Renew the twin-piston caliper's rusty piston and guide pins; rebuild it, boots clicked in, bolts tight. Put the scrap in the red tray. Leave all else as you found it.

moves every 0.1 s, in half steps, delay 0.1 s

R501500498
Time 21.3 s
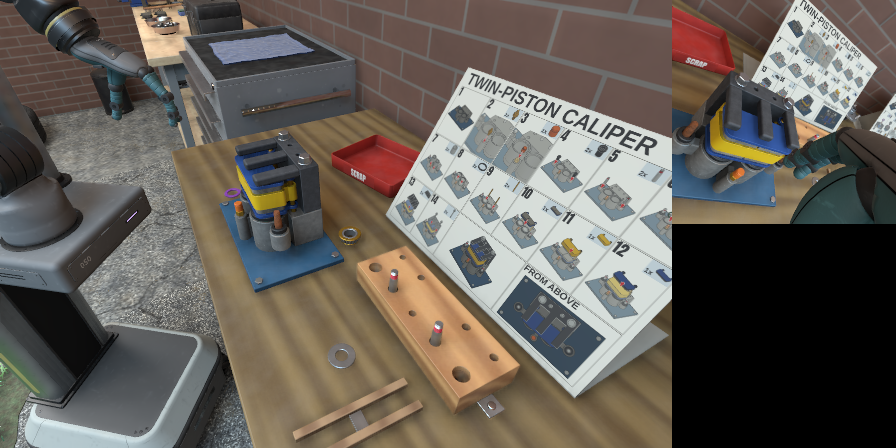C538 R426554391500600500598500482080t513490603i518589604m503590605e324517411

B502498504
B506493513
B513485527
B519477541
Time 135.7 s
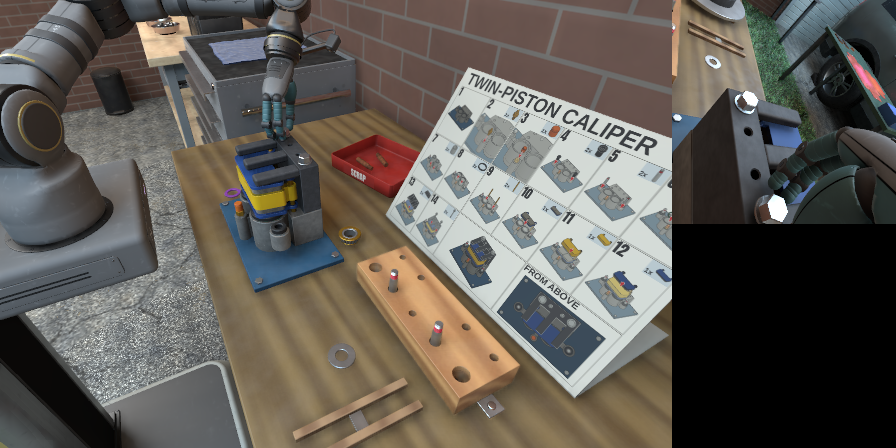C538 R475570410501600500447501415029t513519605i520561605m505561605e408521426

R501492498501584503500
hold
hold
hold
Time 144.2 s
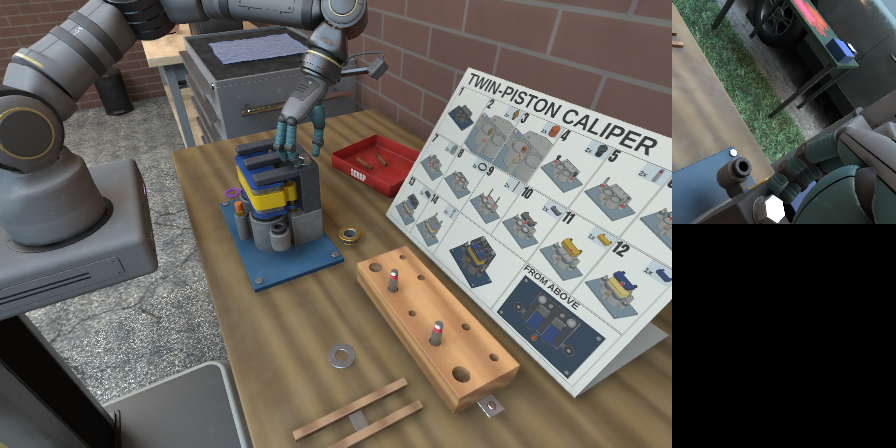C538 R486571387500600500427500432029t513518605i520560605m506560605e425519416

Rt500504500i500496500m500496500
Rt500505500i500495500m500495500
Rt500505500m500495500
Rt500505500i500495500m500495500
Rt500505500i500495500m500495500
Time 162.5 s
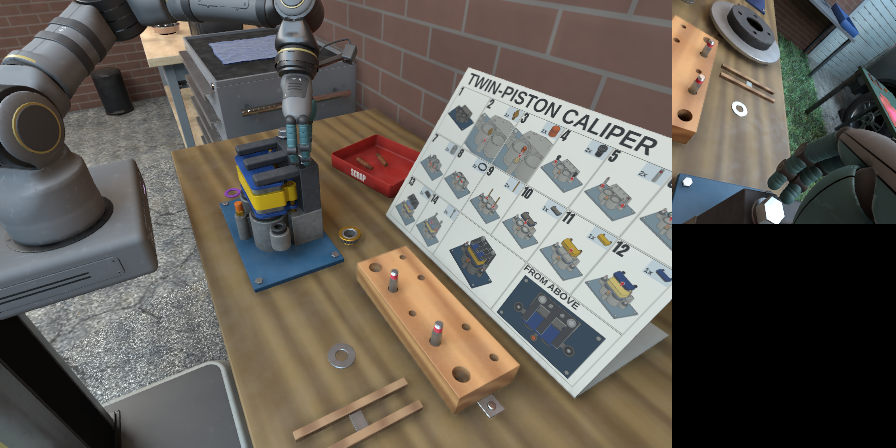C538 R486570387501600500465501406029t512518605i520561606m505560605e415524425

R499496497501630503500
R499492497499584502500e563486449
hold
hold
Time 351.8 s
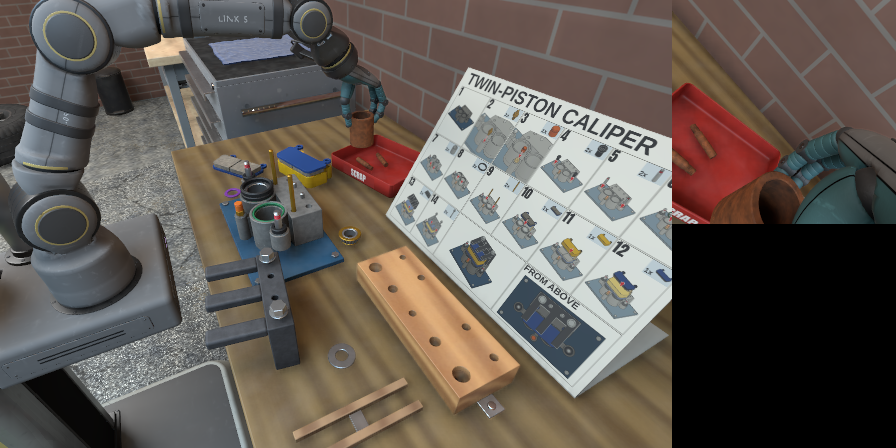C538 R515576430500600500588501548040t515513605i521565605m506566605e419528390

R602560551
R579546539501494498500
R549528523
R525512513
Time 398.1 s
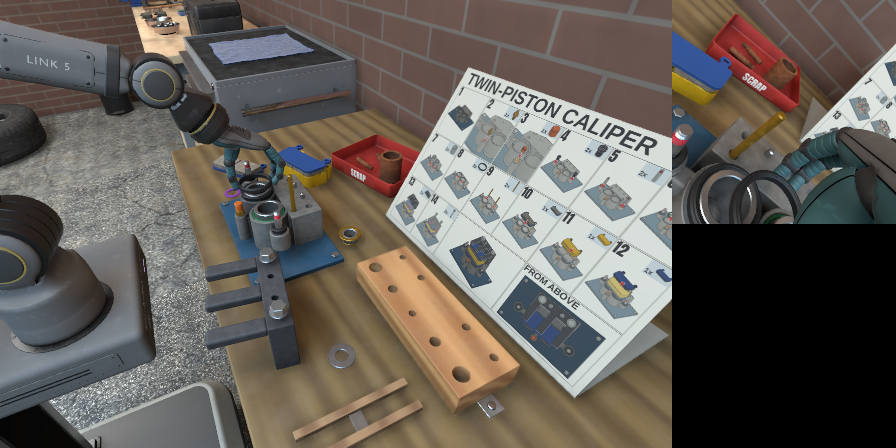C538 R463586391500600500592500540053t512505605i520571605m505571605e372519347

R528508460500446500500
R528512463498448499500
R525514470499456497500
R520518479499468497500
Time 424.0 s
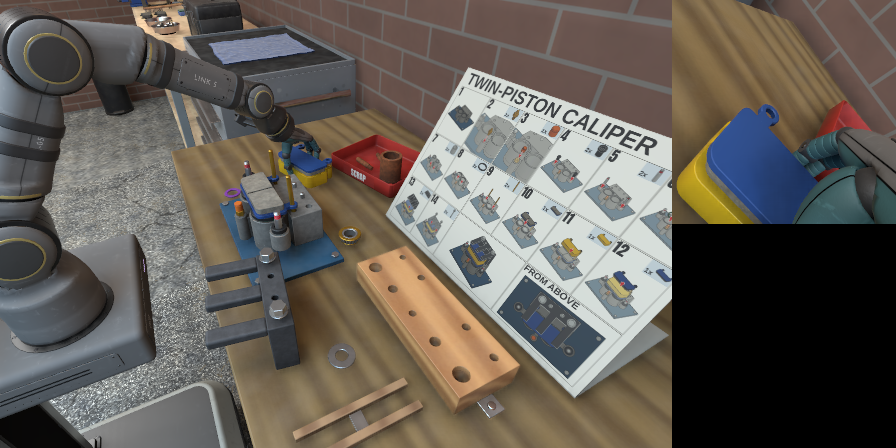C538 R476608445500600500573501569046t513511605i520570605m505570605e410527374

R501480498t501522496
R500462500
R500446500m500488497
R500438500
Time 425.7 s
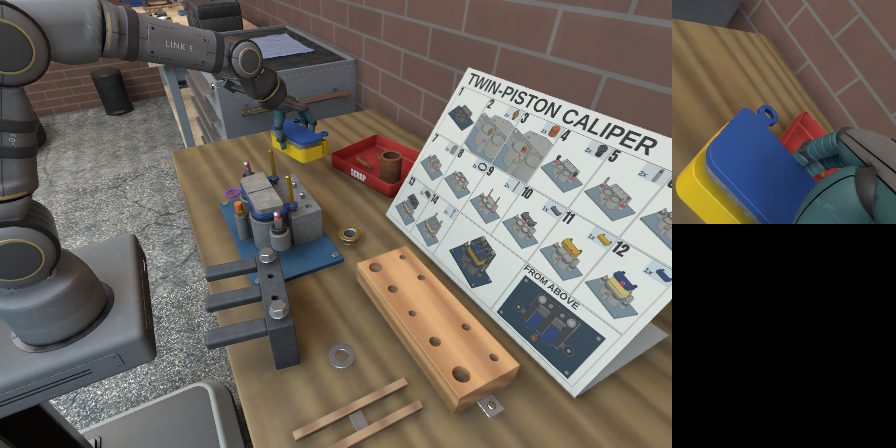C538 R475585437500600500576500565046t513510605i520569606m506569606e400520364

R482380409499514502500
R480396406497514501500
R480418401497516501500
R478448391497518501500
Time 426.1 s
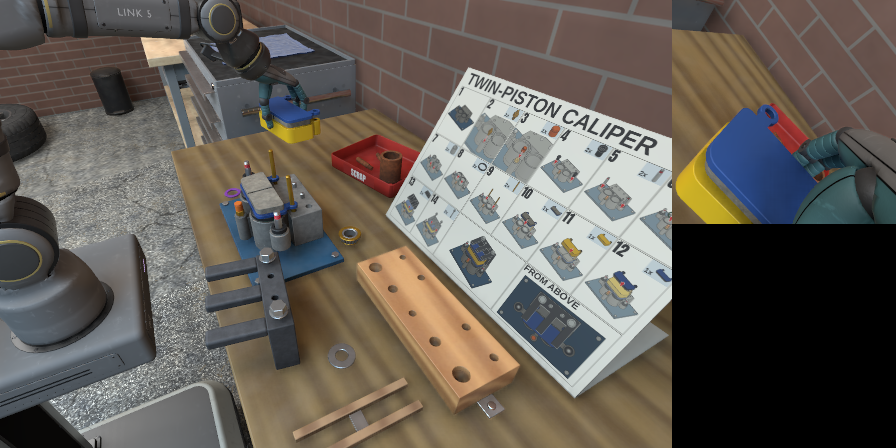C538 R472568423500600499581501559046t513510605i520569606m506569606e390518356

R476470381499520502500
R473486371498520504500
R473494366498520504500
R476504381496518503500
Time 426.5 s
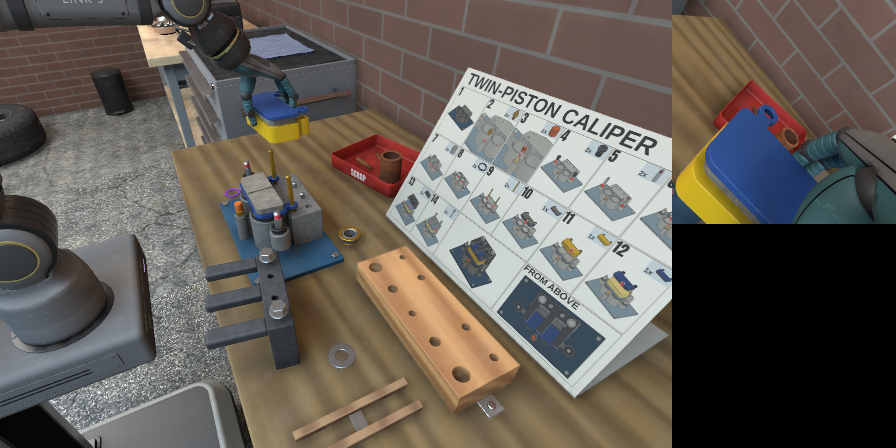C538 R468563406499600499586502551046t513510605i520569606m506569606e379517349

R481516407497516501500
R488528442
R494534468
R500528487
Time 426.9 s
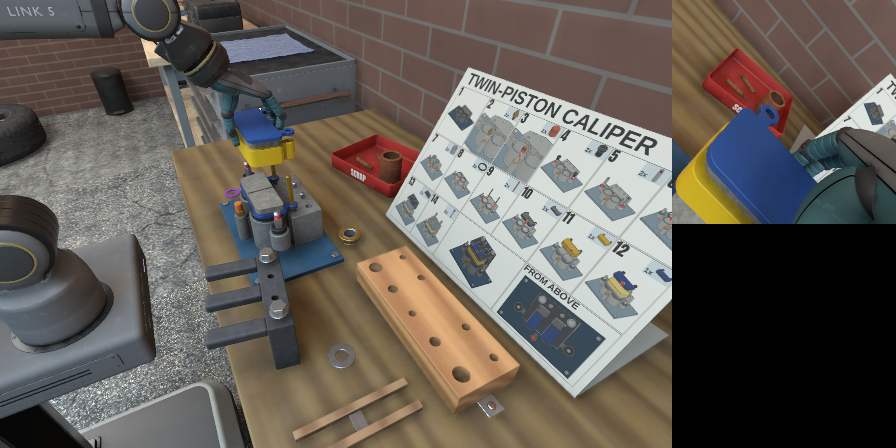C538 R465566392498600498590503544046t513510605i520569606m506569606e373519345

hold
hold
R500500500
hold
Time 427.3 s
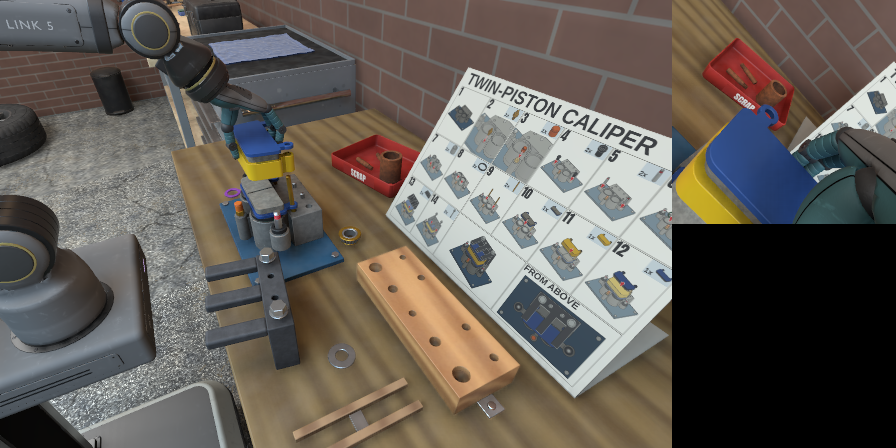C538 R465569391498600498590503543046t513510605i520569606m506569606e373519345

hold
R500504500
R500510500501500503500
R500514500
R502516501
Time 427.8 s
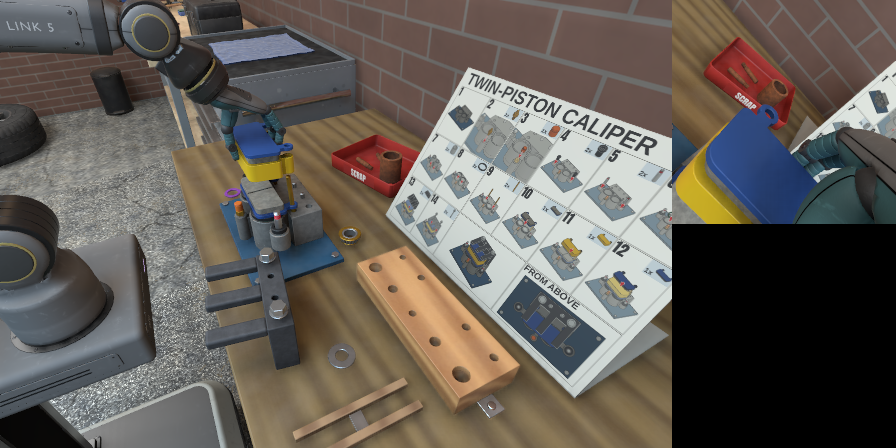C538 R465570391497600498590503543046t513510605i520569606m506569606e373519345

R502516501
R502514501
R501510498
hold
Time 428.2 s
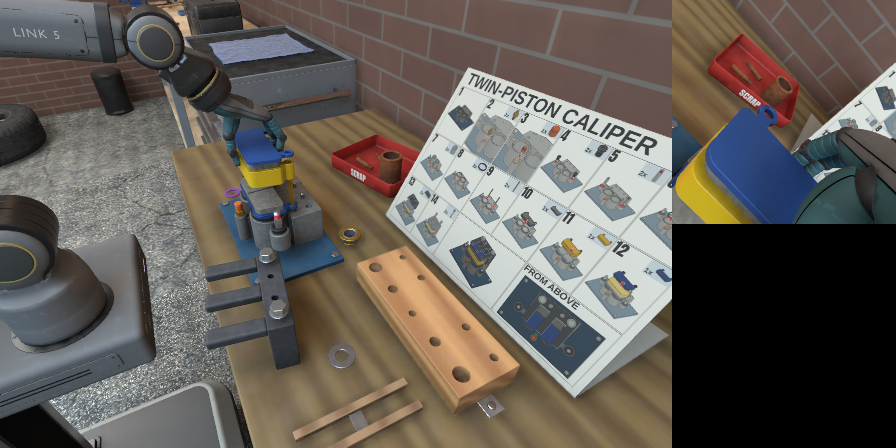C538 R465573391497600498590504543046t513510605i520569606m506569606e373518345

hold
hold
R502510501
R502524501
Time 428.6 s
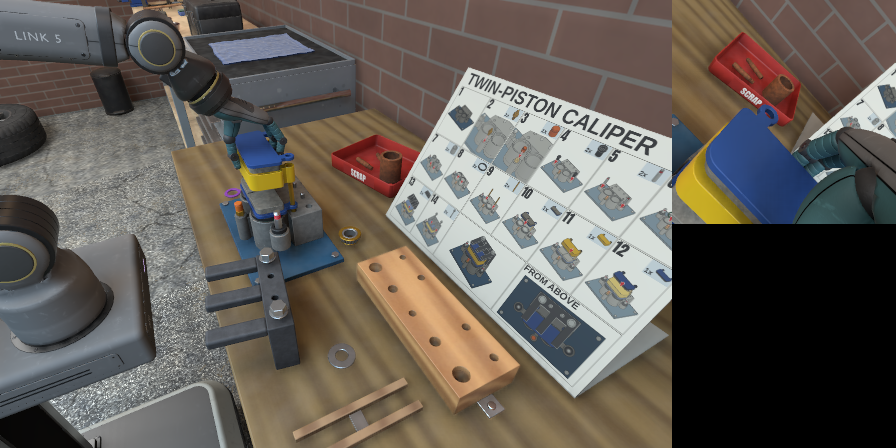C538 R465574391497600498590504543046t513510605i520569606m506569606e373518345

R502538501
R500544500
R501538498
R501530498
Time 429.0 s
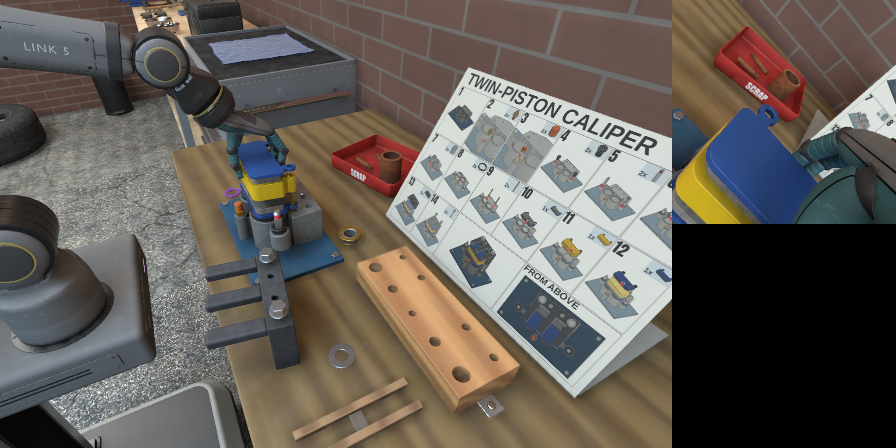C538 R465580391497600498590504543046t513510605i520569606m506569606e374518346

R501518498
hold
hold
hold
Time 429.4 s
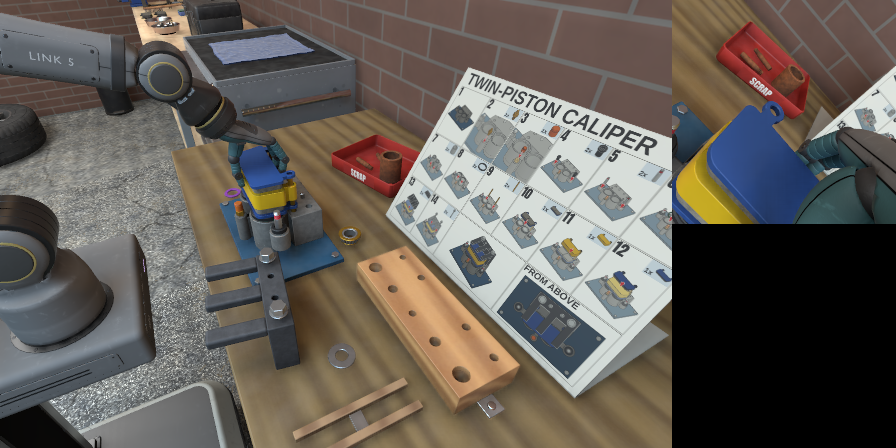C538 R465583391497600498590504543046t513510605i520569606m506569605e374518346

hold
R500502500t500517497i499491499m500491498
Rt500506500i500497500m500497500
Rt500499500i500501500m500501500
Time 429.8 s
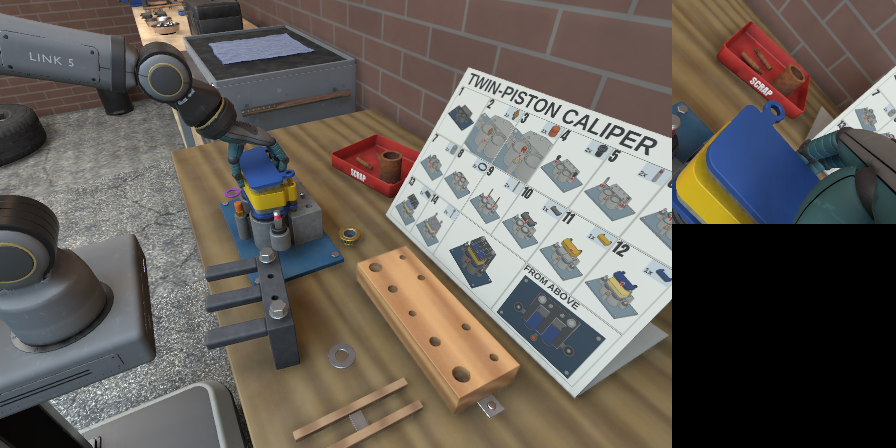C538 R465583391497600498590503543047t513509605i520569606m506569605e374518346

Rt500499500i500502500
R503500499t500499500i500502500m500502500
Rt500498500i500503500m500503500
Rt500494500i500506500m500506500
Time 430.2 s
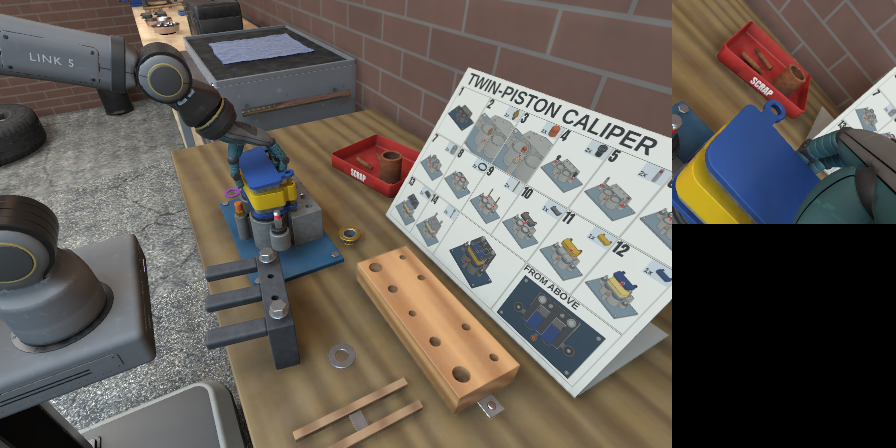C538 R465583391497600498590504543052t513507605i520572606m506572606e374518346

Ri500505500m500505500
Rt500496500i500502500m500503500
Rt500499500
R500498500501500498500
R500490500503500495500
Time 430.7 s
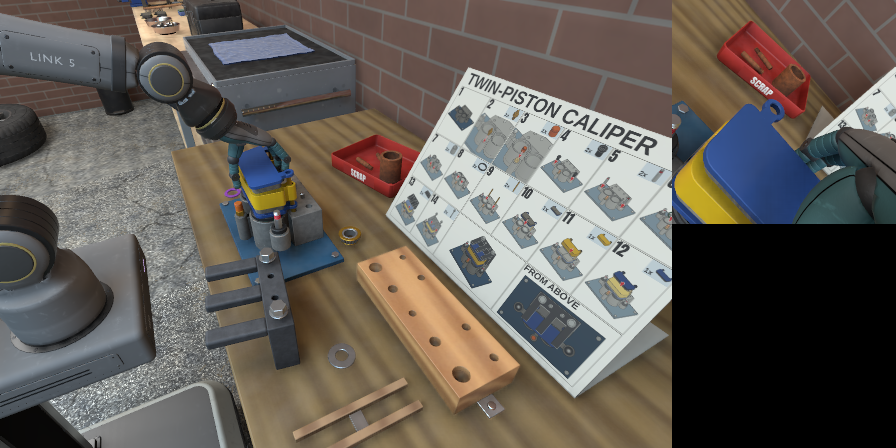C538 R465583391497600498590504543061t513502605i520576606m506576606e374518346

R500480500506502489500
R502470501509504487500
R502468501509506487500
R502474501508504489500
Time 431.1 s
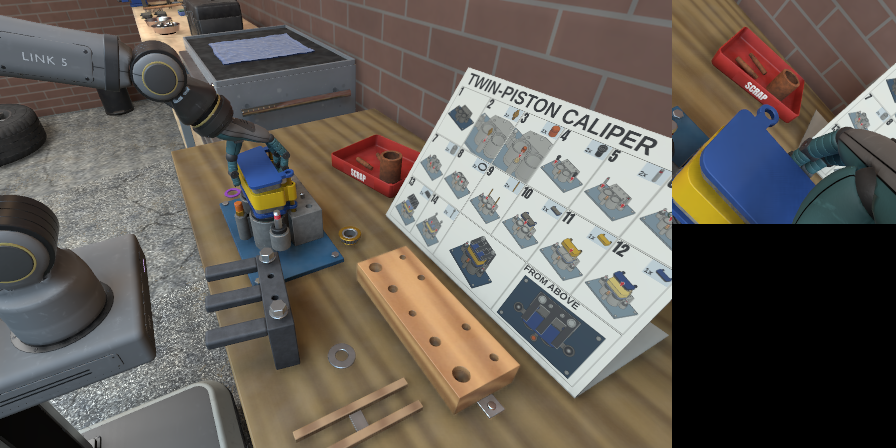C538 R465580391502600501590498543061t513503605i520576606m506576606e371519345

hold
hold
hold
hold
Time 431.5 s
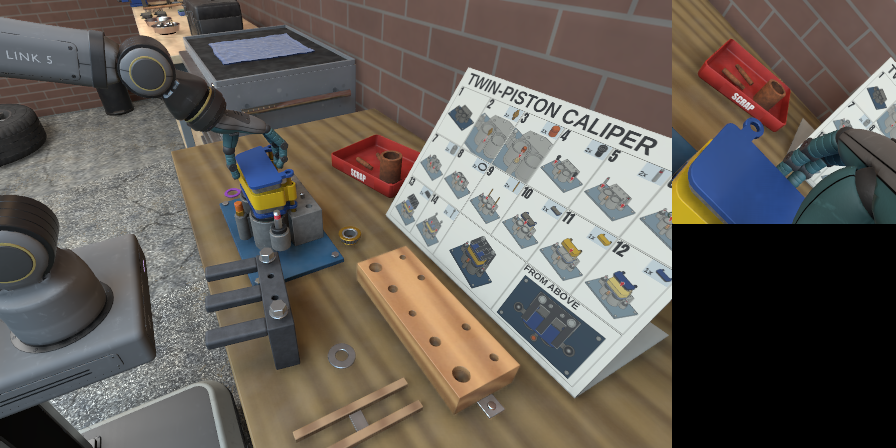C538 R465578391506600504591493541061t513503605i520576606m506576606e369519344

Rt500501500i500499500m500497500
Rt500503500i500496500m500495500
Rt500504500
Rm500495500
Rt500503500i500496500m500495500
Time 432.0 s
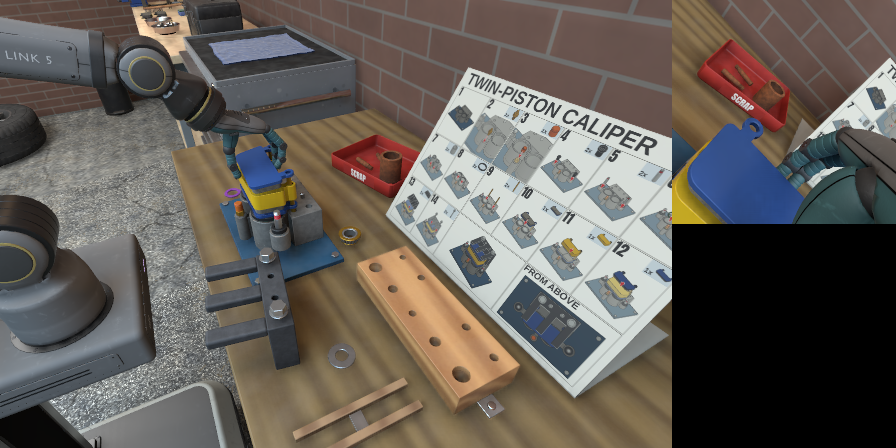C538 R465578391506600504591493541053t513506605i520572606m506571606e369519344

Rt500503500i500496500m500495500
Rt500503500i500496500m500494500
Rt500499500i500496500m500500499
Ri500495500
Rt500503500i500499500m500497499
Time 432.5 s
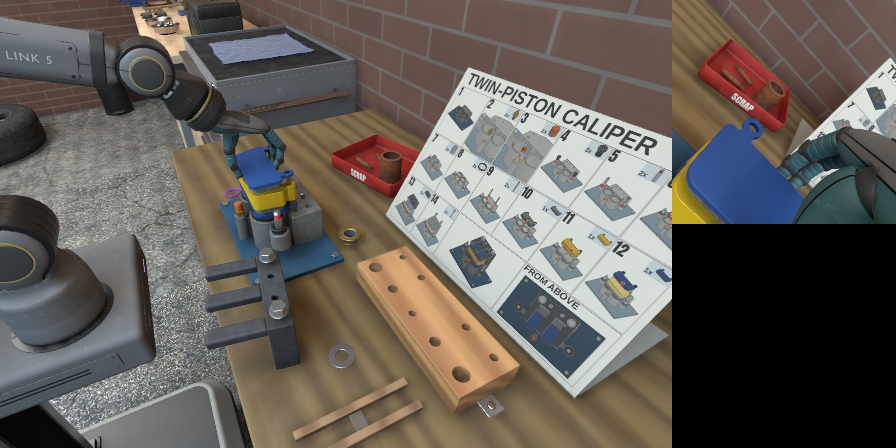C538 R465578391506600504591493541049t513506605i520568606m506568605e370519344

Rt500511499i500497499m499493499
Rt501518498i500495499m499491499
Rt501518498i499493499
R503496499t501518498i499492499m500490498
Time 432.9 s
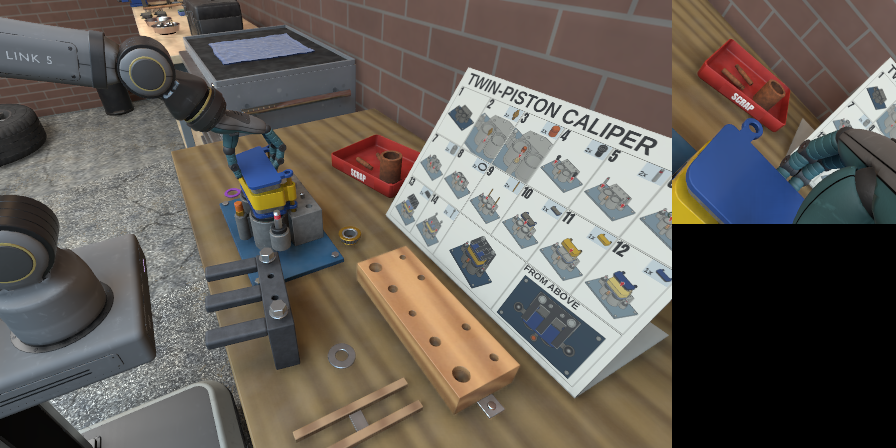C538 R465578391506600503591493541045t513508604i520567605m505566605e370519344

R503494499i499491499
hold
hold
hold
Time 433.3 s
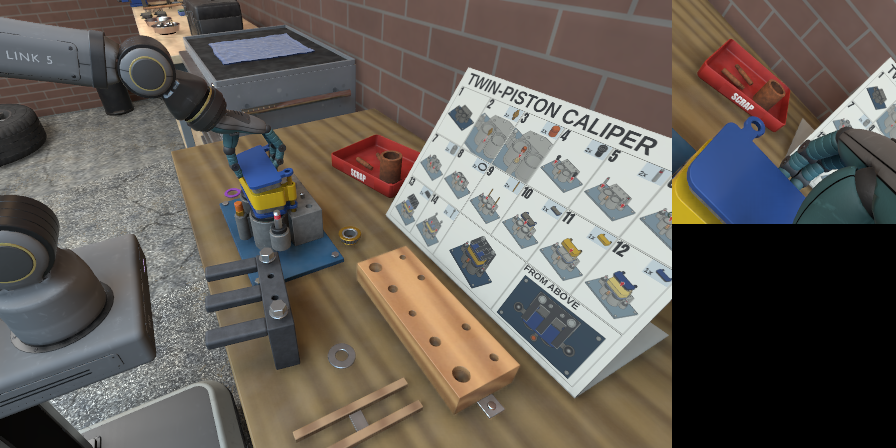C538 R465578391506600503591493541045t513508605i520566605m505565605e370519344

hold
R502496501498498504500
R503498499496496507500
R503498499494494511500
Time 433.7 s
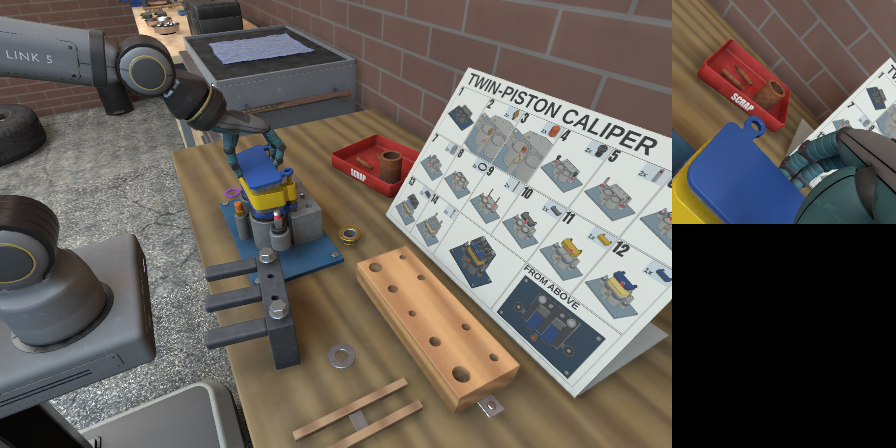C538 R465577391505600503591495542045t513508605i520566605m505565605e370519344

R503498499494494511500
hold
R501498498
R501498498499498502500
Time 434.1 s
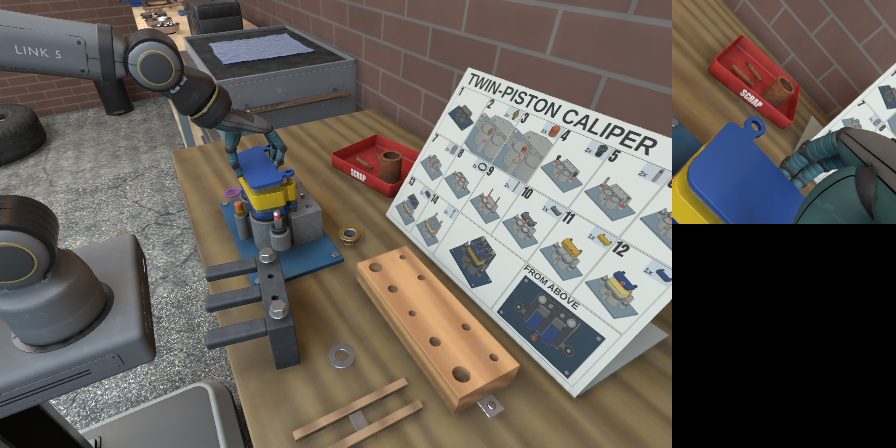C538 R465578391500600501590500544045t513508605i520566605m505565605e372519345

R501498498
hold
hold
R503498499498500504500
R503502499497500505500
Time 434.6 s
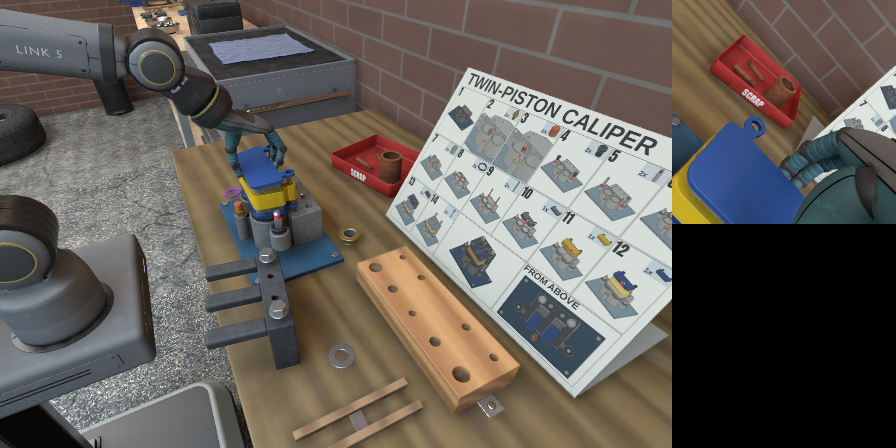C538 R465578391500600500589500545045t513508605i520566605m505565605e373519345

R504504500494500511500
R504504502493500512500t500518498
hold
R502500501
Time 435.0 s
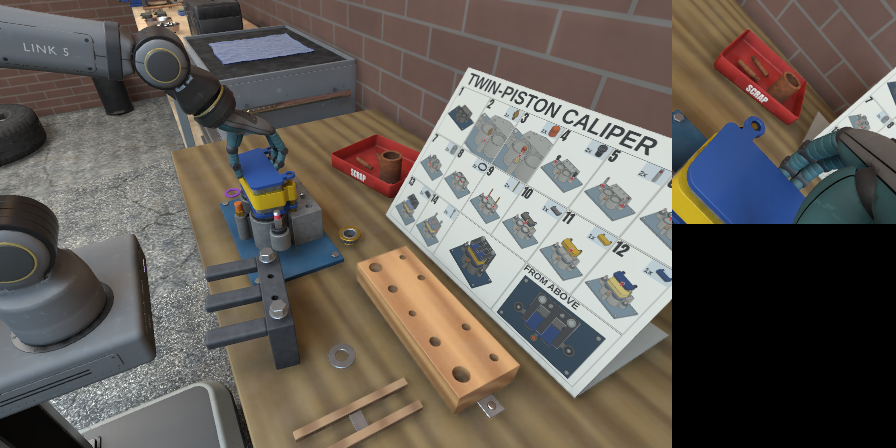C538 R465578391495600498589506545045t513508605i520566605m505565605e375518346

hold
hold
Rt500514499i500494500m500493499
Rt500505500i500498500m500498500
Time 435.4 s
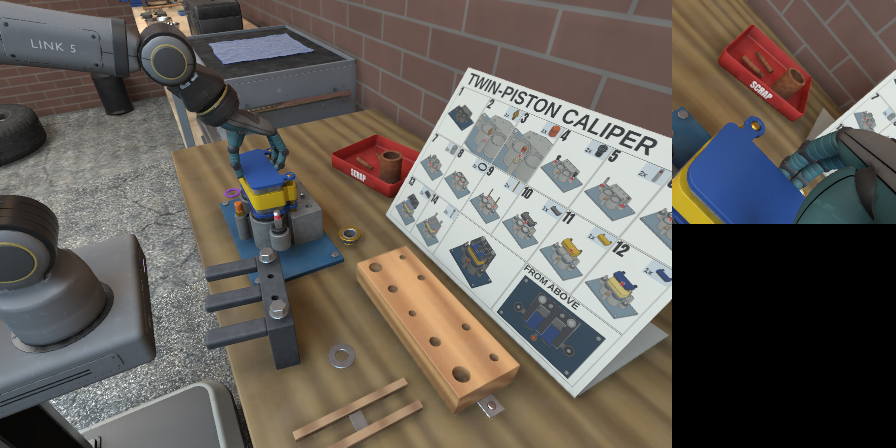C538 R465579391493600497589507545045t513508605i520566605m506565605e376518346

Rt500499500i500501500m500501500
Rt500499500i500501500m500501500
Rt500498500i500502500m500502500
Rt500498500i500502500m500502500
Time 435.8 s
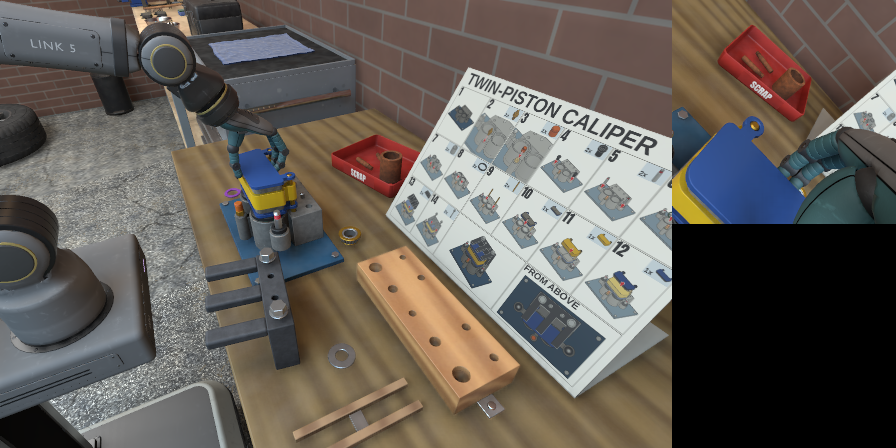C538 R465578391493600497589507545049t513506605i520568605m506567606e376518346

Rt500495500i500507500m500508500
Rt500494500i500508500m500510500
Rt500497500m500508500
hold
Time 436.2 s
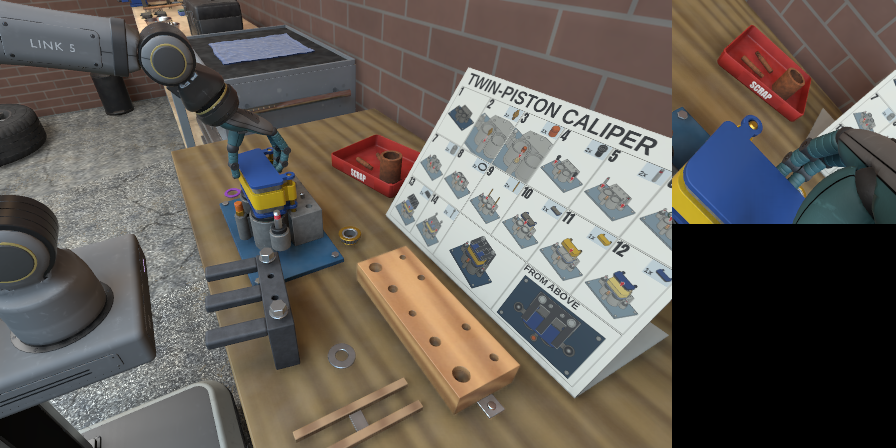C538 R465578391493600497589507545062t513501605i520575605m506576606e376518346

R501498498
R501480498
R503462499
R503444499
R502442501
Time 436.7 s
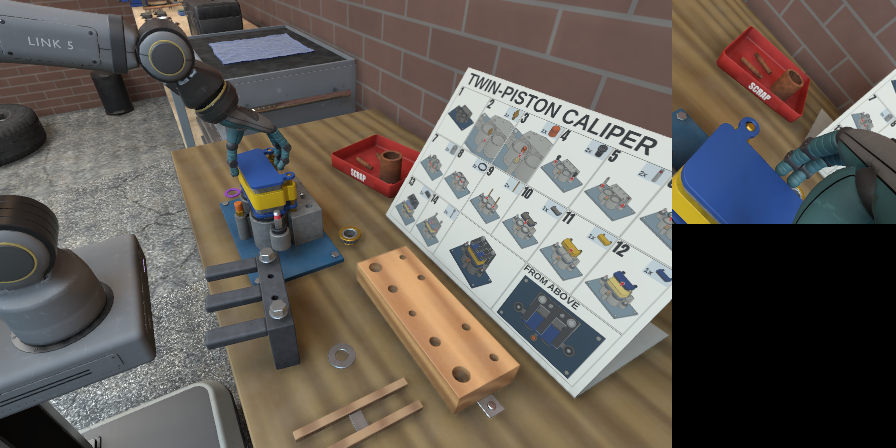C538 R465575391493600497589507545062t513502605i520576605m506577606e375518346

R500454500
hold
hold
hold
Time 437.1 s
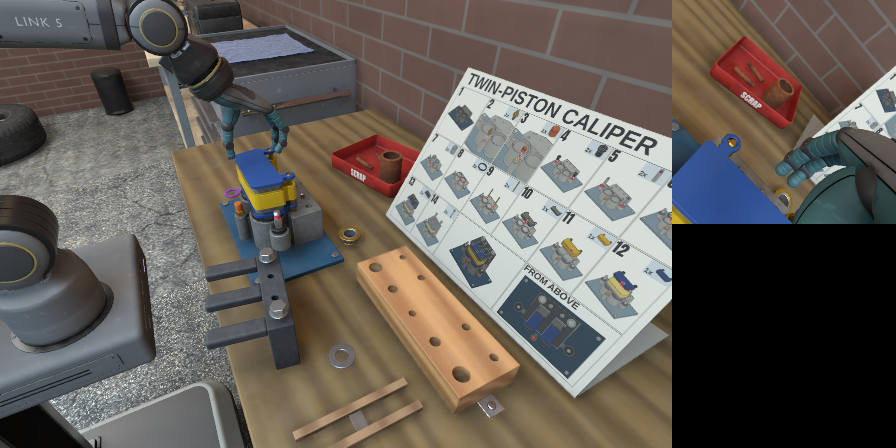C538 R465569391493600497589507545062t513502605i520576605m506577606e375518346

hold
R503500499
hold
hold
R503500499
hold
R503500499
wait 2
R507500483504502502500t500505500i500495500m500495500
R512502464510502503500t500509500
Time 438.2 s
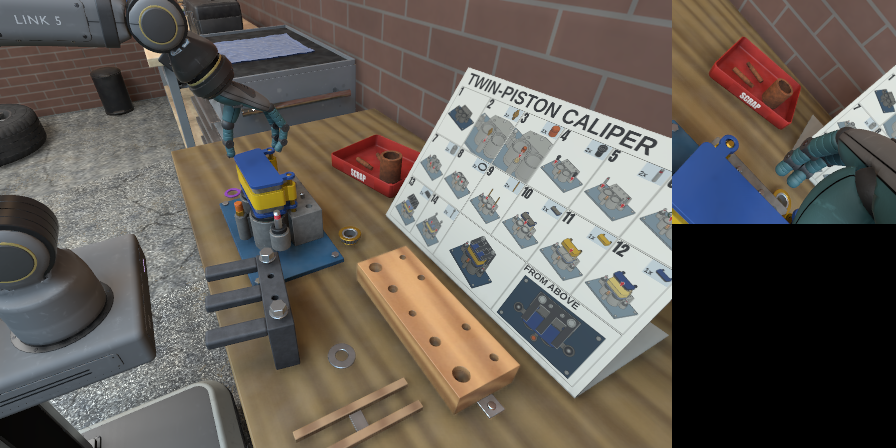C538 R465569391493600497589507545062t513502605i520576605m506577606e375518346

R522502428520504506500t500504500
R531504399528506508500t500504500i500495500m500495500
R537510375533508511500t499500500i500499500m500498500
R539516362536510512500t500504500i500498500m500498500
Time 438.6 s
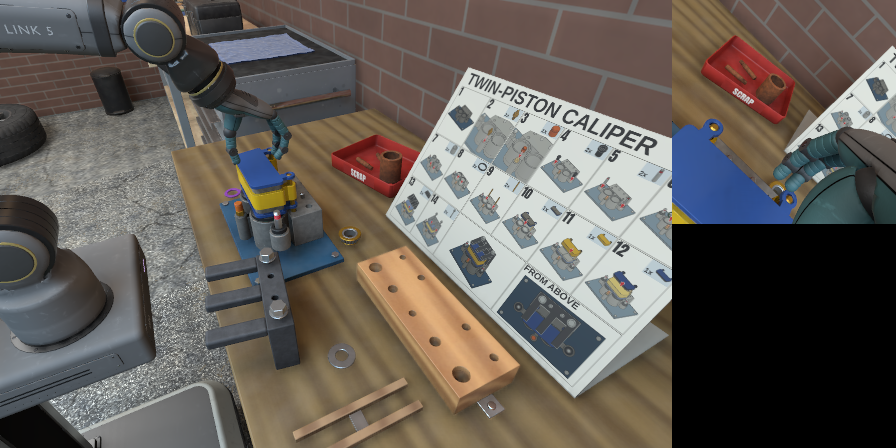C538 R468569381490599507590506543050t513508605i520570605m506571606e375518344

R540524356537510511500t500501500i500498500m500498500
R541530354539510512500i500499500
R541534352537510511500t500507499i500495500m500495499
R541536352537510511500t500501500i500499500m500499500
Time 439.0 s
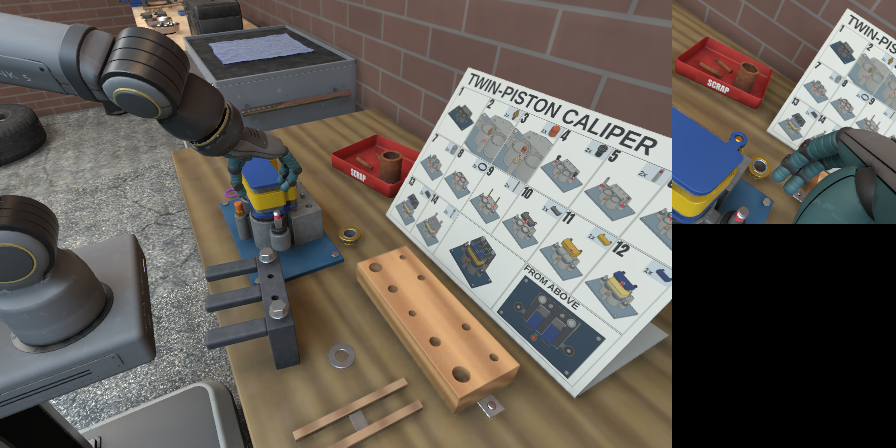C538 R474572360485595527592504540047t513509605i520569605m506569606e383518345

R543534353537510511500t500508499i500496499m500496499
R542534355538510509500t500498500i500501500m500501500
R540534359537508508500
R539534367535508507500
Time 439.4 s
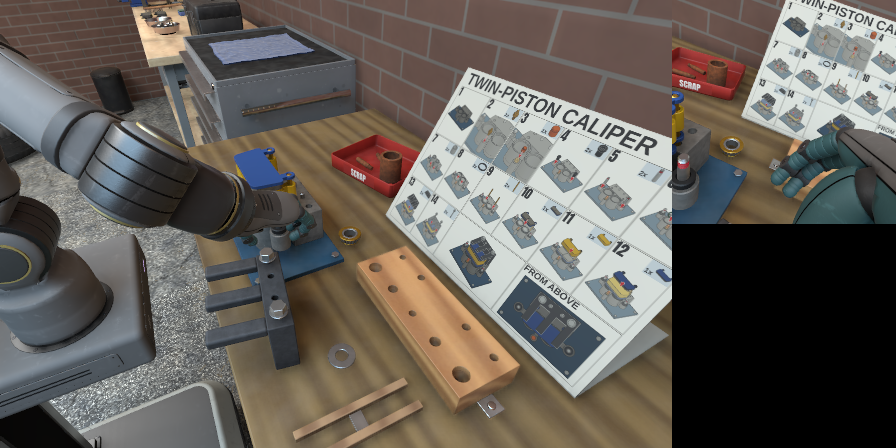C538 R480577339481587546594502535040t513514604i520566605m506566605e407521351

R529530389530506507500
R521524416524506506500
R513516450
hold
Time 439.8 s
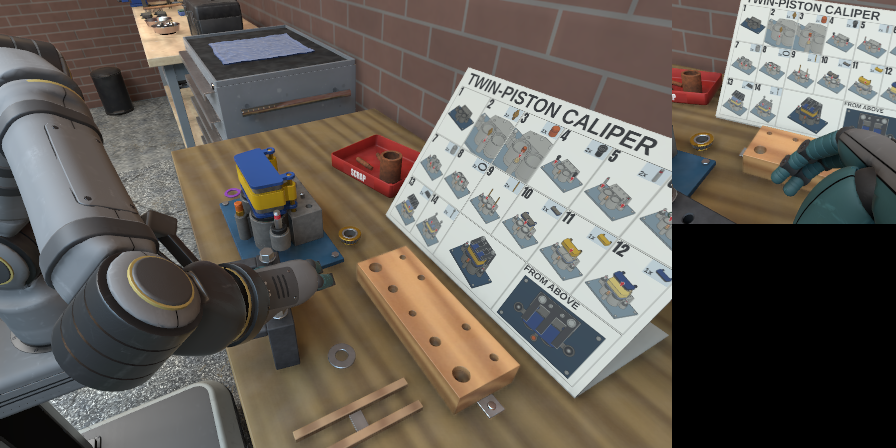C538 R484581323480578559595500532044t513511604i520567605m506568605e423530343

hold
hold
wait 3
R499498502
hold
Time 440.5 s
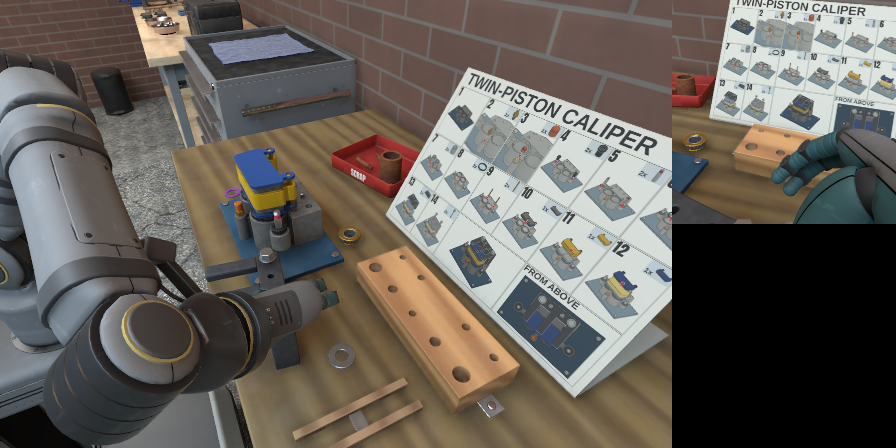C538 R484582321480577561595500532044t513511604i520567605m506568605e424531343

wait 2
R492512511500502500500
R484526526500504500500
R476540537500508500500e478480529
R474550545499508502500
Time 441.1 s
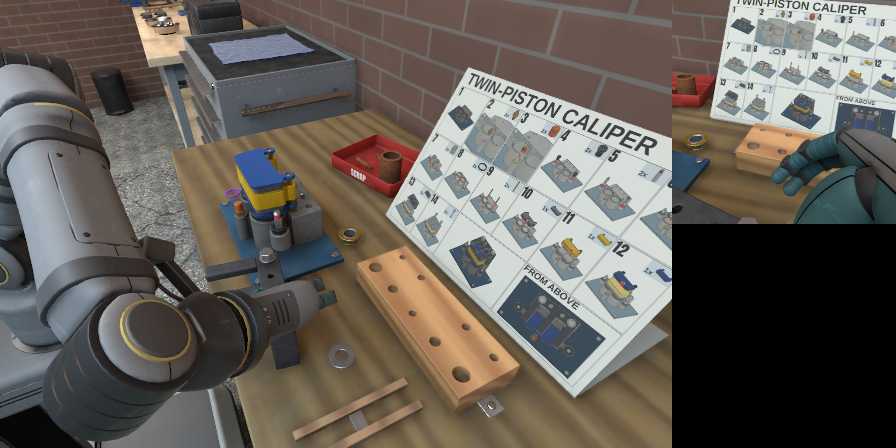C538 R483584323481577561595500530044t513511604i520567605m506568605e422529345

R476552546
R481552544
R485550542500502500500
R488548541
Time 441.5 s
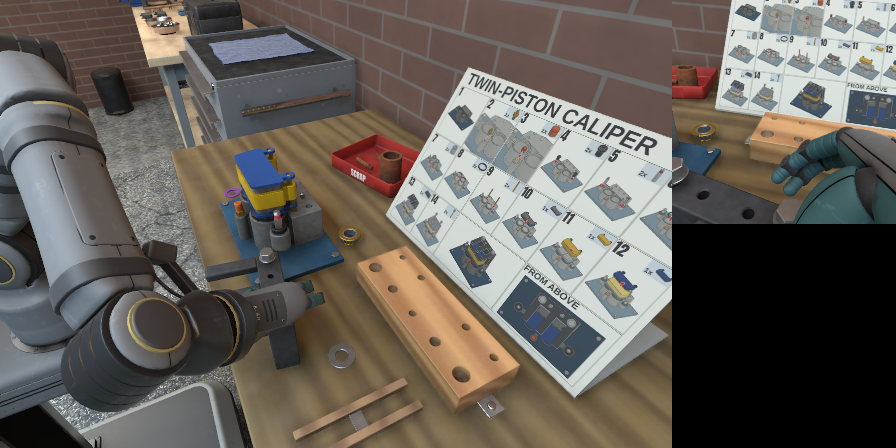C538 R480592329482577562596500527044t513511604i520567605m506568605e419527348

R489546537
R491540534
R494530524
hold
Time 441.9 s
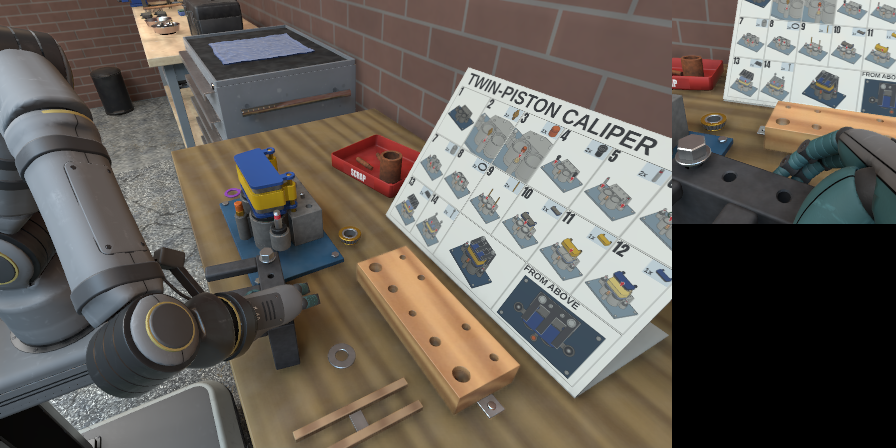C538 R478598335483576562596500527044t512511604i520567605m506568605e418527350

hold
R500502504
hold
Rt502500500
hold
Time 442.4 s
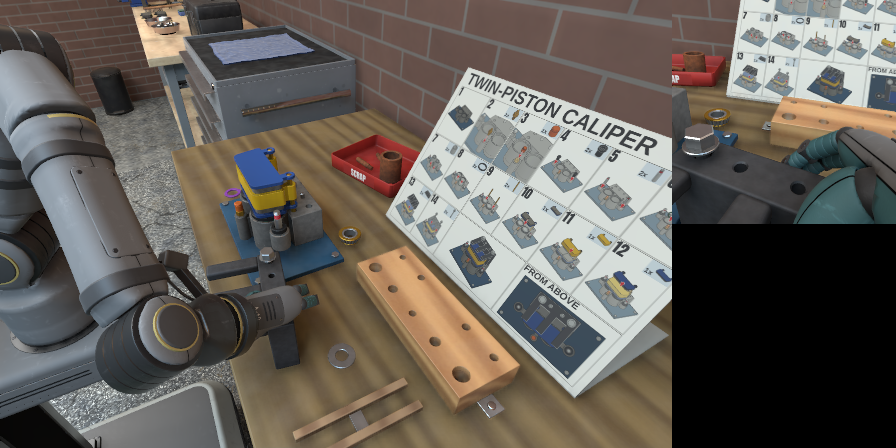C538 R478600336483577562596500527044t512511604i520567605m506568605e418527350

Rt501504500i500496500m500497500
Rt501505500i500495500m500495500
Ri500495500
Rt500504500i500495500m500495500
Rt500504500i500494500m500495500
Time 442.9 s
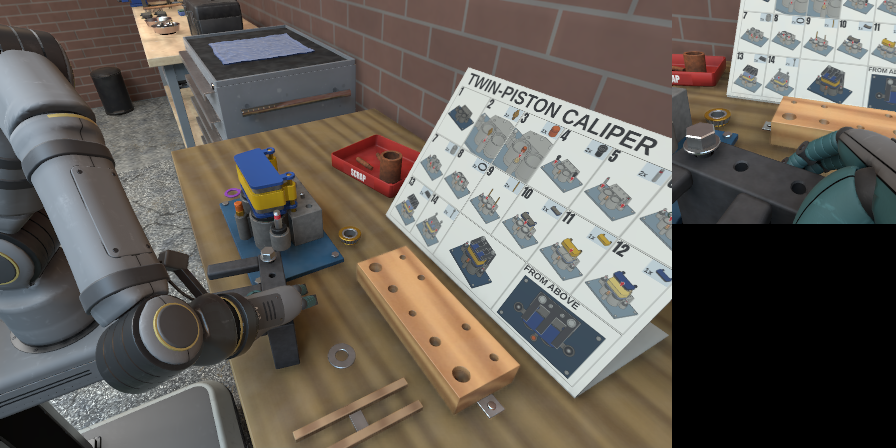C538 R478600336483577562596500527036t512515604i520563605m506563605e418527350

Ri500494500m500495500
Rt501504500i500499500m500495500
Rt501501500i500498499m500499500
Rt502516497i499491498m499494498
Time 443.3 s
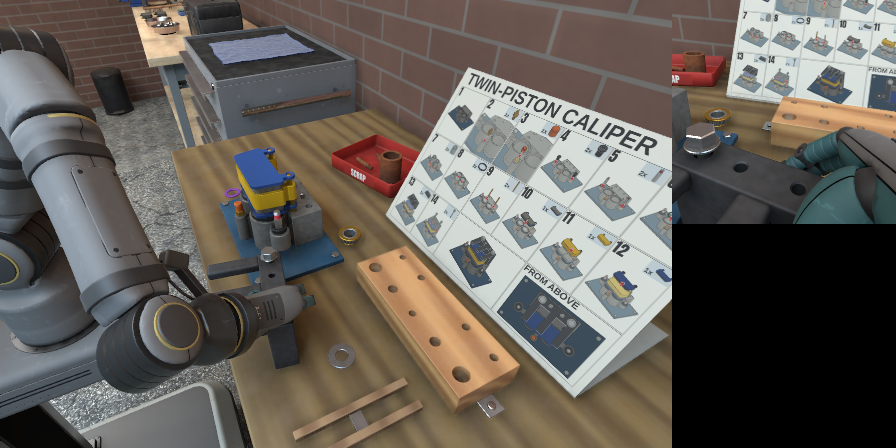C538 R478600336483577562596500527030t512516604i520560606m506559606e418527350

Rt503529491i498484496m499487495
R499500502t505536485i497480493m499483492
R499494502503500504500
R500486500506500505500t505536485i497479493m499482493
R502476501508500506500
R502466501508500506500
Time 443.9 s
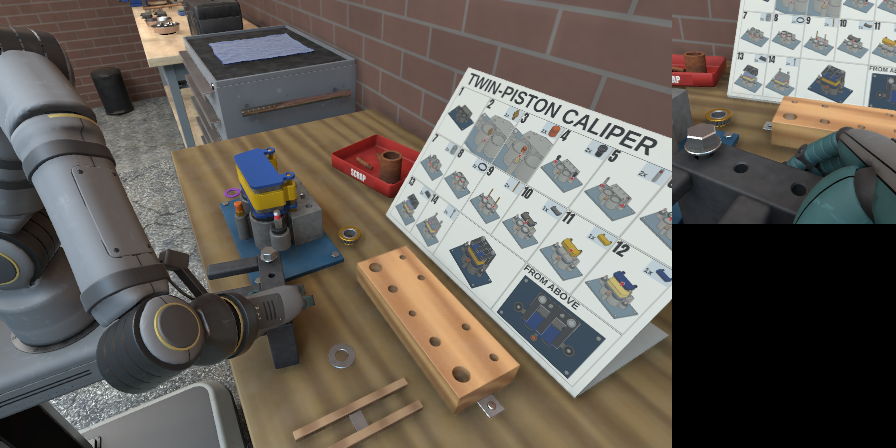C538 R477599336481575563596501527027t511519604i519558605m505558605e419527350

R504450500509500505500
R504440500508500506500
R507438499
R505440498504500505500t510537484i499481493
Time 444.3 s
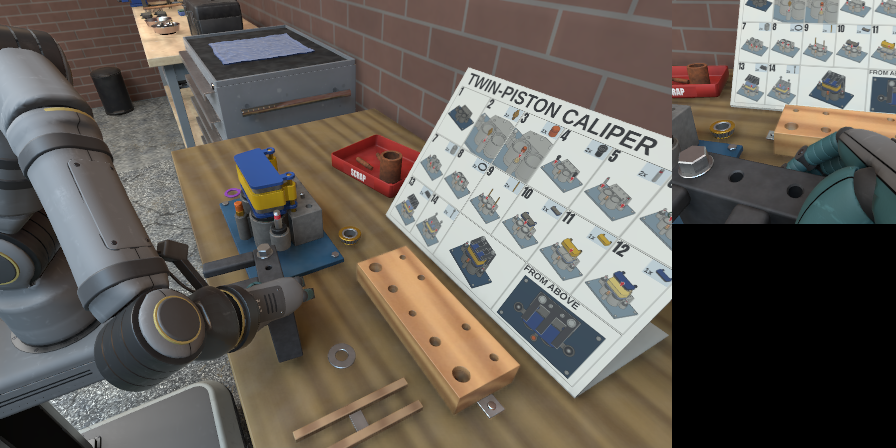C538 R478593337479572566596503527026t507519604i518557605m504558605e417526349

R504456497
hold
hold
hold
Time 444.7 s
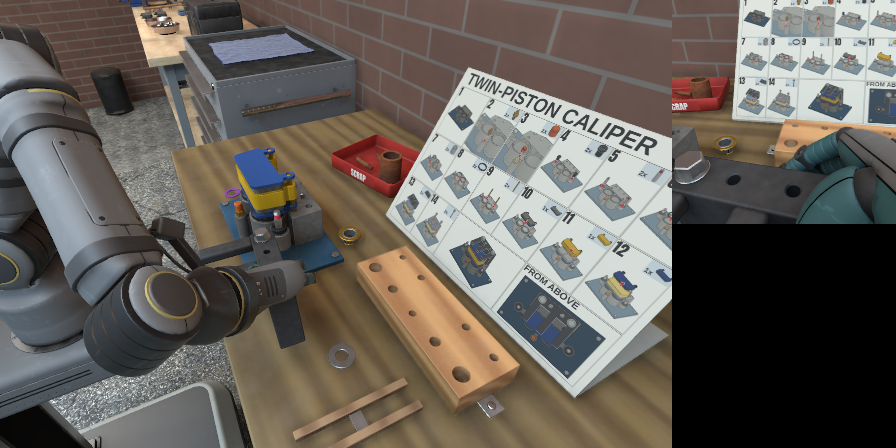C538 R479588337478571567596504527026t507519604i519557605m504558605e416525349

Rt512537484m500482492
hold
R500490500
R502482505
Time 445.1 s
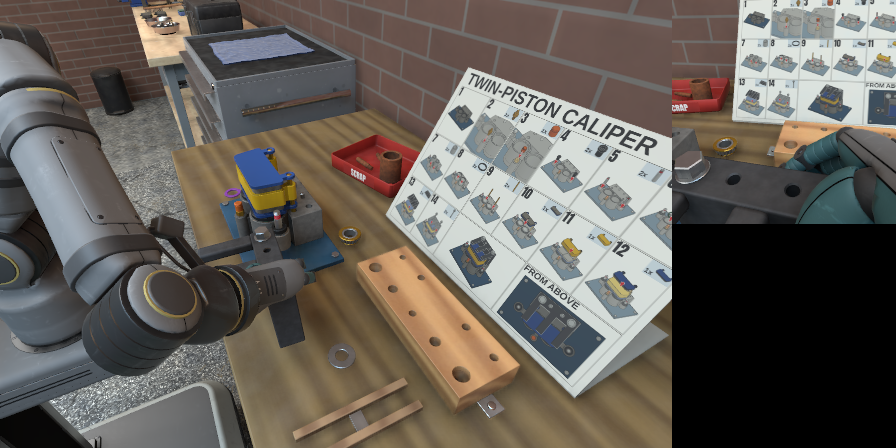C538 R479587337478571567596504527026t508518604i519557605m504558605e416525349

R501468514
R502448526502498501500t512537483
R503428538
R505406550502496501500
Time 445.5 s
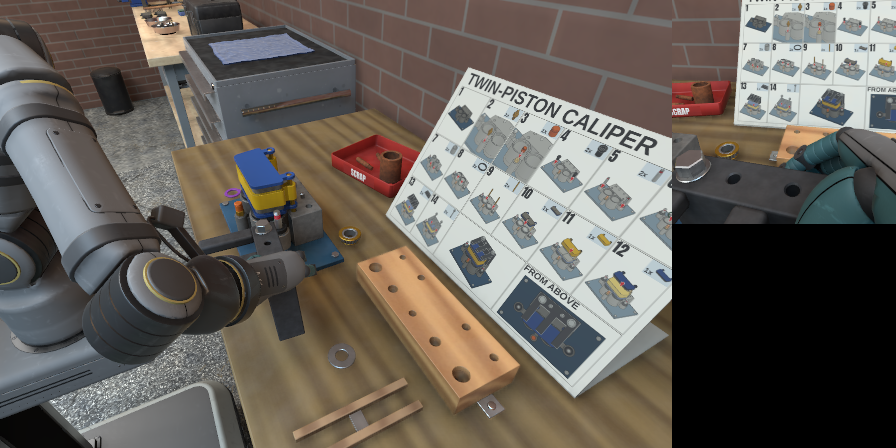C538 R479583339478570567596504528026t508519604i519557605m504558605e412523350

R508388563502494501500
R508380570502494501500
R508384574504494502500
R507400573504494502500t512537483
